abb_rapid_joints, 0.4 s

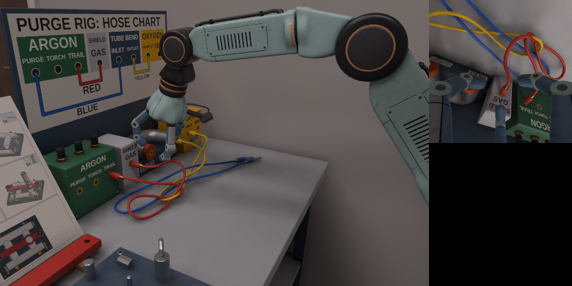R joints -4 17 70 -4 63 -78, 615 31 114, 31 -2 -95, 12 99 1, 58, tips 0 -34 137, 33 19 141, -33 19 141. Torso joints 82. Base. Camera 142 628 419, 44 -82 -36, -88 -48 2
MoveAbsJ [-4.3,16.6,69.8,-4.0,62.6,-77.8], vmax, fine, tool0;
g_MoveTo 58.2;
Set_thumb [0.0,-34.0,137.5];
Set_index [33.5,19.4,141.4];
Set_middle [-33.5,19.2,141.3];
Set_torso [82.5];
Set_base [0.0,0.0,0.0];

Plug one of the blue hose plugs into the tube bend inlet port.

MoveAbsJ [3.9,17.8,68.2,5.8,70.2,-79.2], vmax, fine, tool0;
g_MoveTo 81.0;
Set_thumb [0.0,-48.6,146.7];
Set_index [41.8,23.8,146.3];
Set_middle [-41.8,23.9,146.2];
